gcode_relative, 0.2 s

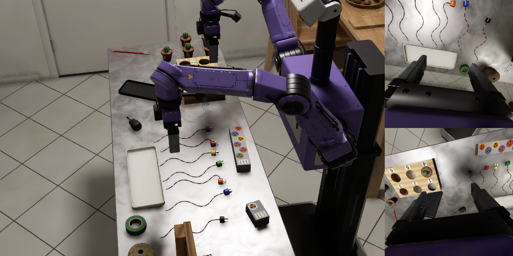R 377 -199 267, 0 0 -100, 0 100 0, 94. L 559 189 236, 0 0 -100, 0 100 0, 94. Base. Camera 638 1345 1244, -9 -76 -65, -99 15 -3

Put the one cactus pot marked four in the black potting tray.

T2 G91 G1 X0.7 Y-0.7 Z0.2
M100 (base) 13.2 0.1 1.3
